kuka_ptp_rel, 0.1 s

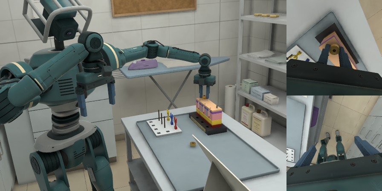R joints 96 33 -65 106 -76 116 -103, 396 -129 1230, 0 0 -100, 0 -100 0, 110. L joints 41 91 -56 64 96 -78 71, 311 695 994, -2 1 -100, 99 14 -2, 27. Torso joints 491. Base. Camera 1110 -698 1573, -63 70 -33, 75 65 -6

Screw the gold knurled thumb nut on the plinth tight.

L: PTP_REL {A1 -0.32, A2 0.27, A3 0.10, A4 0.20, A5 0.41, A6 0.31, A7 -12.18}
L: GRIP(23.7)
